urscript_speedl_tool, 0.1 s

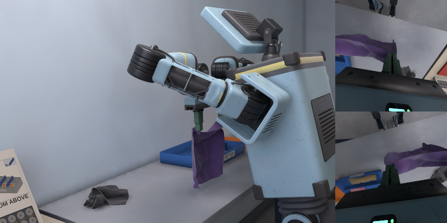R 216 257 1482, 0 100 0, -60 0 -80, 2. L 107 256 1341, 1 100 0, -61 1 -79, 3. Base. Camera 534, -1 14 99, 100 5 0

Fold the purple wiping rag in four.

speedl(in_tool([-0.097, -0.003, 0.106, 0.00, 0.00, 0.00]), a=5) # right
rq_move(255) # right
speedl(in_tool([-0.092, -0.007, 0.103, 0.00, 0.00, 0.00]), a=5) # left
rq_move(245) # left
set_base([0.000, 0.000, 0.00])
